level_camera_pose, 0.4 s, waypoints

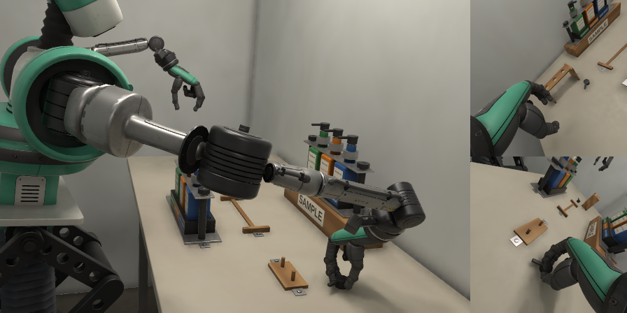R 244 473 829, 0 100 -1, -52 1 85, 17, tips 14 30 124, 25 61 126, 6 63 125, -10 41 60, -20 39 55. L -145 262 1521, 0 100 0, -100 0 -7, 45, tips 15 -17 124, 24 -77 125, 6 -77 126, -10 -40 66, -22 -39 59. Base. Camera 1293, 2 27 96, 100 -6 0
R561618457500600499448501585017t500500500i500500500m500500500r500500500l500500500 L464565630500600500400500493045t500500500i500500500m500500500r500500500l500500500 B500500500

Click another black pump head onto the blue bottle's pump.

R551608465500600499451501587002t504521493i497488496m499491496r500500497l500501497
